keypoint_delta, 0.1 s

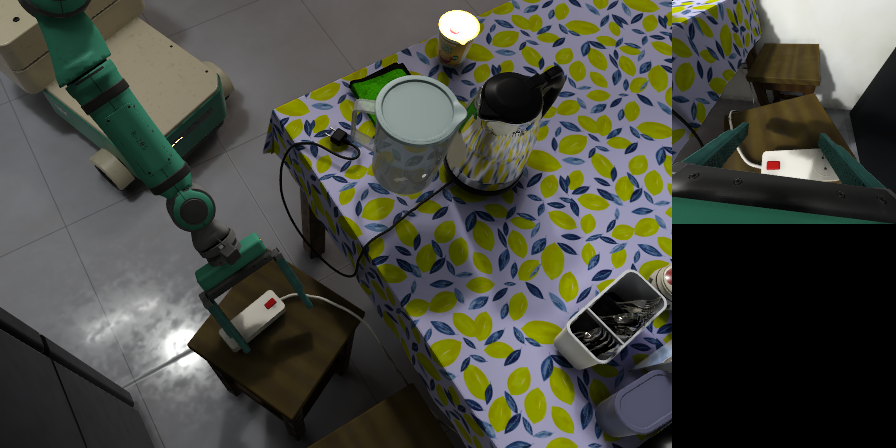R -86 1106 328, 50 68 -53, -82 16 -55, 128. Camera 1622, 2 90 43, 100 -2 0

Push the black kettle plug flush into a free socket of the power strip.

R483502506505506533516508504
